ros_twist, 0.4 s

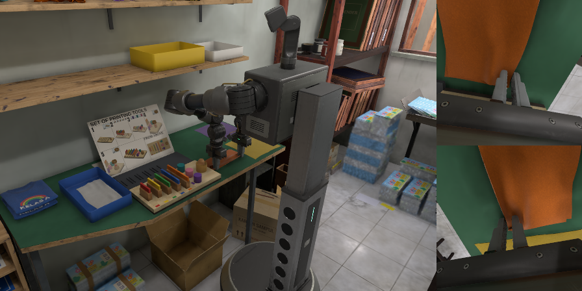R 371 -121 15, 0 0 -100, 100 1 0, 11. L 369 82 15, 0 0 -100, -100 0 0, 10. Base. Camera -669 1124 895, 62 -63 -46, -71 -71 2

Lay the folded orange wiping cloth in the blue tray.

right_twist: {linear: {x: -0.003, y: 0.001, z: 0.001}, angular: {x: 0.00, y: 0.01, z: 0.00}}
right_gripper: {position: 0.007}
left_twist: {linear: {x: -0.002, y: -0.001, z: -0.001}, angular: {x: 0.00, y: 0.00, z: 0.00}}
left_gripper: {position: 0.006}
cmd_vel: {linear: {x: 0.000, y: 0.000}, angular: {z: 0.000}}
